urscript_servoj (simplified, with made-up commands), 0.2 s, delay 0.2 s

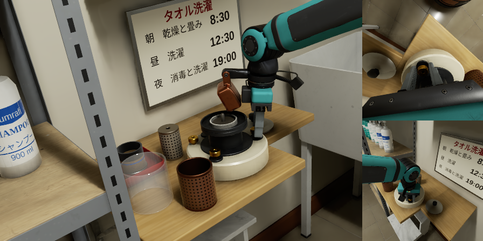R joints 3 0 112 6 63 -49, 654 -4 76, 10 9 -99, -69 72 0, 31. Camera 59 667 518, 74 -54 -40, -64 -75 -16
servoj([0.0437, -0.0073, 1.9473, 0.1081, 1.1021, -0.8508])
rq_move(184)

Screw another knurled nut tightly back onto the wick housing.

servoj([0.0601, 0.0459, 1.8879, 0.1423, 1.2364, -1.8406])
